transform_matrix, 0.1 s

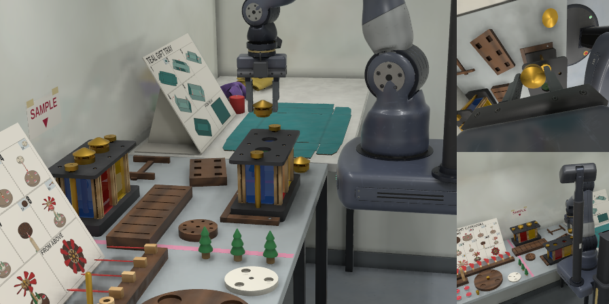R 364 -78 189, 0 0 -100, -100 -9 0, 46. Base. Camera 36 1616 620, 23 -93 -30, -97 -23 -3
matrix: 0.089 -0.996 -0.001 0.364 -0.996 -0.089 -0.004 -0.078 0.004 0.001 -1.000 0.189; gripper: 0.046
base: 0.000 0.000 0.000

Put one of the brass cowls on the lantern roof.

matrix: 0.098 -0.995 0.001 0.352 -0.995 -0.098 0.006 -0.018 -0.005 -0.001 -1.000 0.194; gripper: 0.037
